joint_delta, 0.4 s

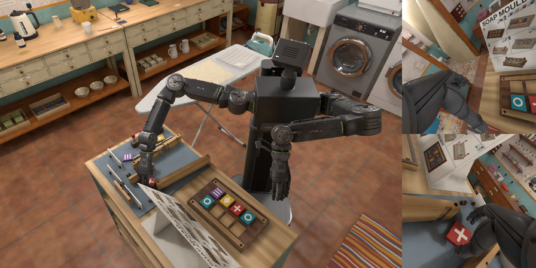R joints 69 112 -99 93 114 -26 -26, 318 -627 876, 0 0 -100, 99 -14 0, 55, tips 13 5 104, 20 74 105, 6 73 105, -8 33 56, -18 33 50. L joints 118 5 -100 96 80 -80 93, 489 -91 1092, 0 0 -100, -100 0 0, 81, tips 13 10 103, 18 -89 104, 3 -90 105, -11 -90 102, -24 -88 86. Torso joints 704. Base. Camera 1090 -303 1936, -72 -6 -70, -7 100 -2

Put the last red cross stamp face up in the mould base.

R504489480490508516490501t500500500i500500500m500500500r500500500l500500500 L500499500499500500500500 B500500500
